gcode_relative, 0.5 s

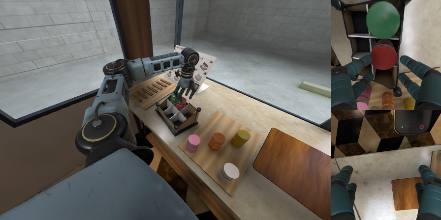R 342 -328 334, 0 0 -100, 0 100 0, 112, tips 19 -66 131, 19 66 131, -19 66 131, -19 -66 131. L 475 418 162, 0 -2 -100, 100 -7 0, 48, tips 19 32 130, 19 -32 131, -19 -31 131, -19 32 131. Base. Head 55 45. Camera 99 68 562, 40 58 -71, 82 -57 0

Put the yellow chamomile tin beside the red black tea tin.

T1 G91 G1 X0.3 Y-0.5 Z-0.2
T2 G91 G1 X39.7 Y-124.9 Z12.1 A0.7 B0.0 C0.7 S49.2
T2 M100 (middle) 0.0 -1.5 0.0
